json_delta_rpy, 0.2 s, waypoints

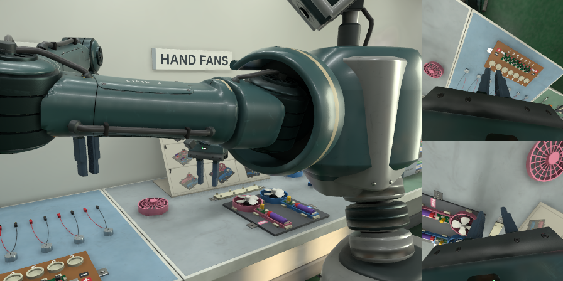R 434 -77 91, 0 0 -100, 95 32 0, 36. L 380 328 233, 1 0 -100, 0 100 0, 12. Base. Camera -189 625 417, 64 -74 -21, -75 -66 1

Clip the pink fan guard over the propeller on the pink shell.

{"right": {"position": {"x": 36.4, "y": 34.7, "z": 0.0}, "rotation": {"roll": 0.3, "pitch": -0.4, "yaw": -5.0}}, "left": {"position": {"x": -0.1, "y": 0.1, "z": -0.4}, "rotation": {"roll": -0.1, "pitch": 0.0, "yaw": 0.0}}, "base": {"forward": -0.1, "left": 0.0, "turn_left": 0.0}}
